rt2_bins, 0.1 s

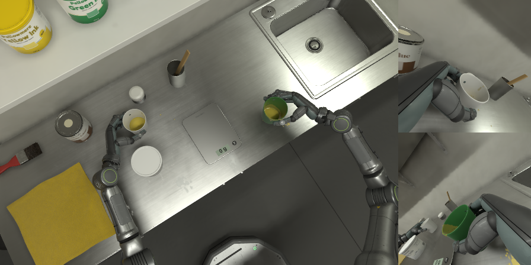R 707 -436 126, 26 92 -29, 96 -27 2, 78, tips 18 10 148, 25 111 152, 4 102 149, -15 106 145, -33 107 130. L 957 39 79, 16 -89 -42, -98 -17 0, 76, tips 18 -9 148, 24 -103 149, 5 -103 149, -15 -97 145, -33 -100 130. Camera 555 -11 1267, 20 -12 -97, -53 -85 0

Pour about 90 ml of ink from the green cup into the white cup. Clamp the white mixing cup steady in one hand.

0 117 115 125 129 128 132 113 128 128 128 128 128 128 128 128 128 128 128 128 128 128 128 128 128 128 128 128 128 120 128 128 128 128 128 128 128 128 128 128 128 128 128 128 128
